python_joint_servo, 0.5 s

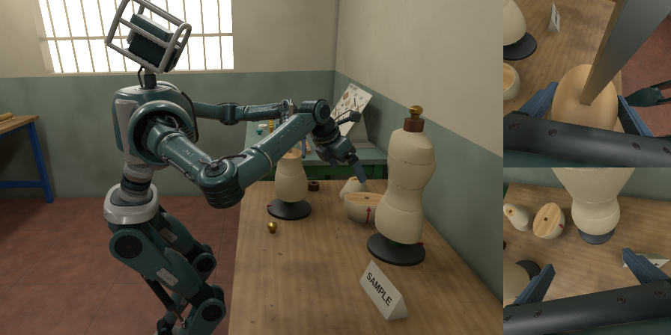R joints 66 69 -47 102 -104 80 17, 534 -380 285, 54 9 -84, 18 -98 1, 110. L joints 72 20 -67 78 -69 73 -56, 483 -56 227, -23 -73 -64, -96 29 1, 92. Torso joints 352. Base. Camera 75 -1185 651, 21 91 -37, 97 -24 -2
right.servo_j([1.155, 1.212, -0.819, 1.777, -1.823, 1.400, 0.299])
right.gripper.move(0.110)
left.servo_j([1.262, 0.354, -1.171, 1.367, -1.206, 1.267, -0.976])
left.gripper.move(0.092)
torso.move(0.352)
base.move(0.000, 0.000, 0.000)

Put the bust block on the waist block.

right.servo_j([1.215, 1.051, -0.874, 1.750, -1.983, 1.513, 0.556])
left.gripper.move(0.110)
